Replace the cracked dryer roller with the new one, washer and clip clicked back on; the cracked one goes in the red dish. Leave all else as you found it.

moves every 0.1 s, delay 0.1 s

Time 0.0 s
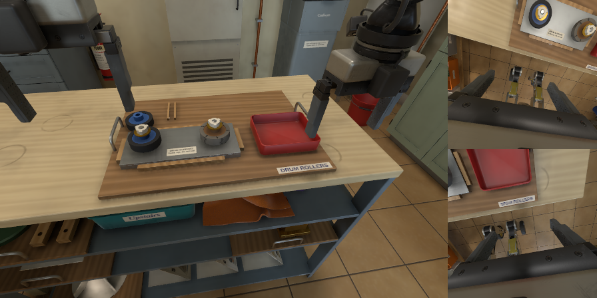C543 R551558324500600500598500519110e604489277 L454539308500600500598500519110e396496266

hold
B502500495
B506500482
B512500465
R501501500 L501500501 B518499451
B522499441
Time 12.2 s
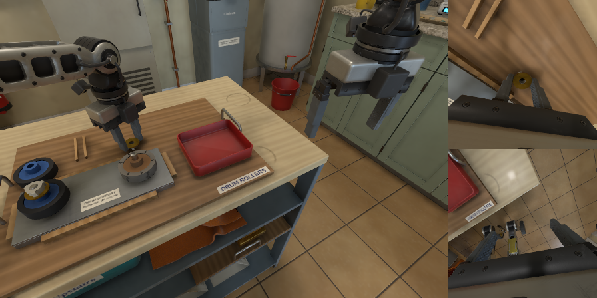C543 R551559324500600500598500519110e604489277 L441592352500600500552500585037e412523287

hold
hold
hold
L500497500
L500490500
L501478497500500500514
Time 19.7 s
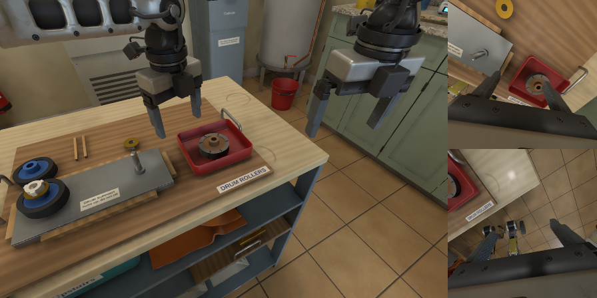C543 R551558324500600500598500519110e604489277 L473570343500600500570500572087e425510289

L450498489500516500500e460497481
L449500489500516500500e463499480
L449501489499517500504e466502479
L450503489499517501500
L450504489500516501500
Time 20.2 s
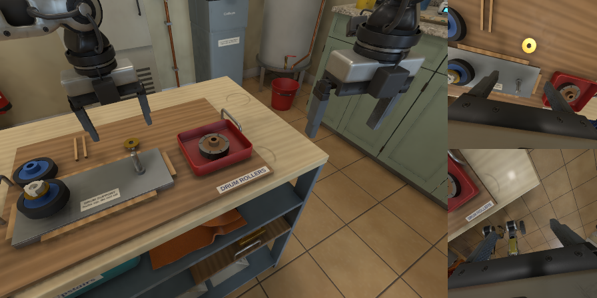C543 R551559324500600500598500519110e604489277 L442570337501600500590499543094e399511276

L450505490500516500500
L450506490500515500500
L450508489500514501500
L451510489500513501500
L453512490500510500500e483507478
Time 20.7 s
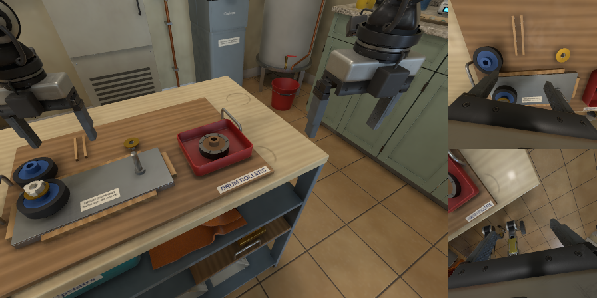C543 R551558324500600500598500519110e604489277 L416573331501600500598499518094e387515265

L456513491500507500500e487505482
L468514494
L481514496
L491508498
L497502499
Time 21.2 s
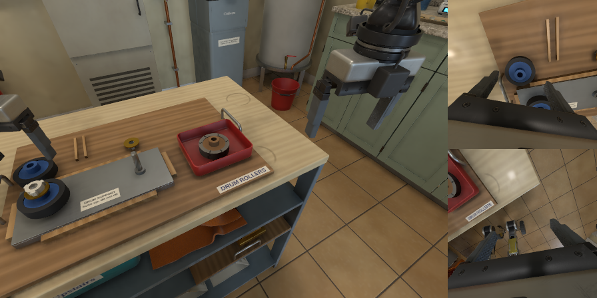C543 R551558324500600500598500519110e604489277 L396580327501600500600499507094e380519257

L500500500500501500500
hold
hold
L501511501
L502521502
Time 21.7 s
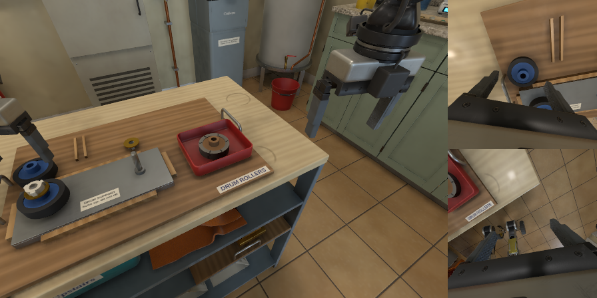C543 R551558324500600500598500519110e604489277 L396581327501600500600499506094e380519257

L501524502500499501500
L500521501
L500513500500500500500
L500504500
hold
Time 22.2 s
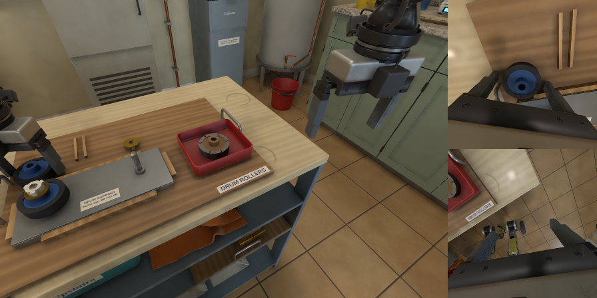C543 R551558324500600500598500519110e604489277 L396591328500600500600500507094e381523258

L500500500500500500460
L500500500500500500460
L500500500500500500460
L500499500500500500490
L500499500500500500490
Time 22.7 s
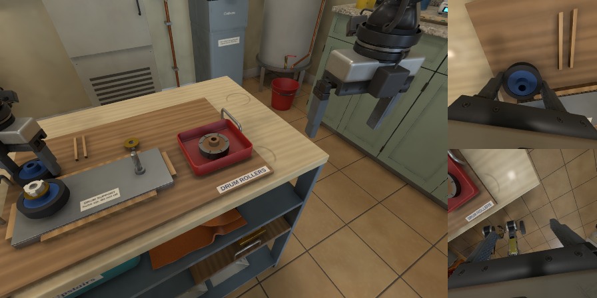C543 R551558324500600500598500519110e604489277 L396591327500600500600500507074e381523258

L500500500500500500490
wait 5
L500489500
L500478500
L501472500
L503470500
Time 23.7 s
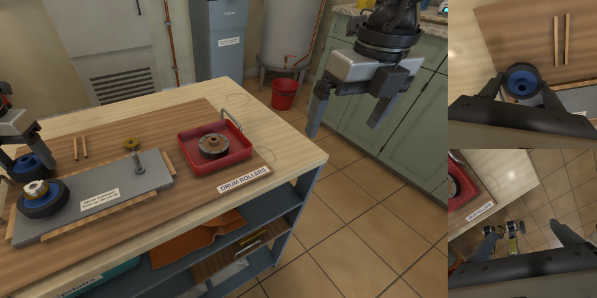C543 R551558324500600500598500519110e604489277 L396585327500600500600500507074e380522258

L517472500
L533476500
L544481500e510486511
L549485500e513486515
L551488500e515489517
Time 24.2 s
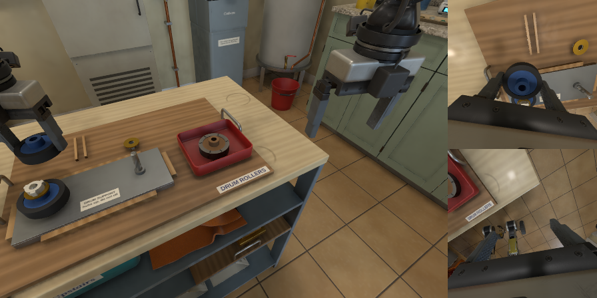C543 R551559324500600500598500519110e604489277 L415571327499600500600501507074e385514262

L551490500e517492519
L551492500e519493520
L552495500e522492521
L551499501e524493521
L547503500e524496520
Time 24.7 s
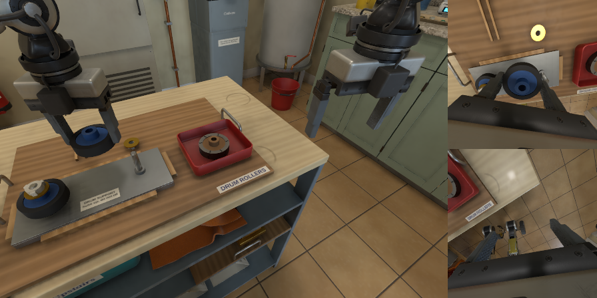C543 R551558324500600500598500519110e604489277 L443568328500600500600500507074e396509273

L534507500
L520511500
L509508500
hold
hold
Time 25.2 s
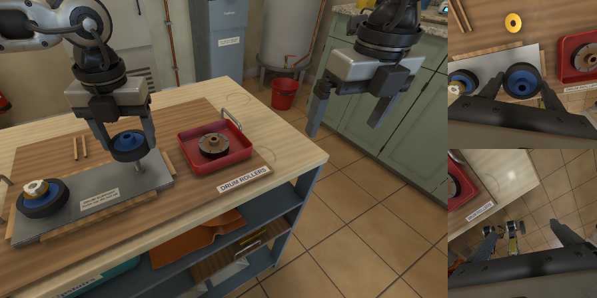C543 R551558324500600500598500519110e604489277 L454571327500600500600500507074e402510278

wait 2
L499500499
L499501499
L500503499
L500504499
L500505500
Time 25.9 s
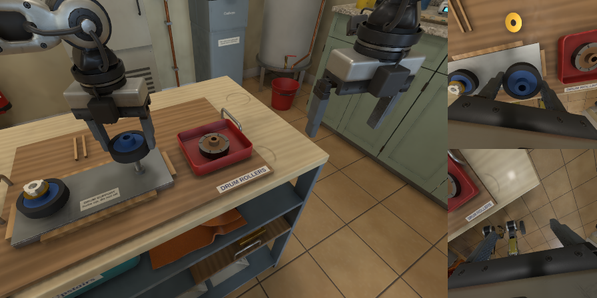C543 R551558324500600500598500519110e604489277 L454572327500600500600500507074e401510278

L500507500
L500511500
L500515500
L500518500
L500519500
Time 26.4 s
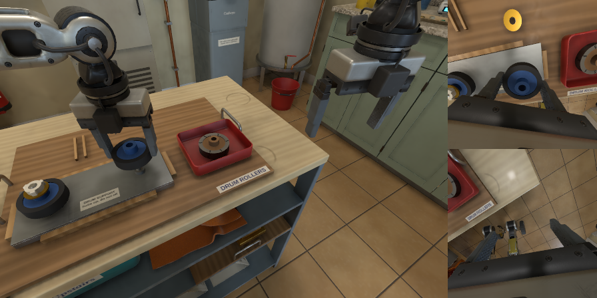C543 R551558324500600500598500519110e604489277 L454578327500600500600500507074e401514279

L500517500
L500513499
L500507499
hold
hold
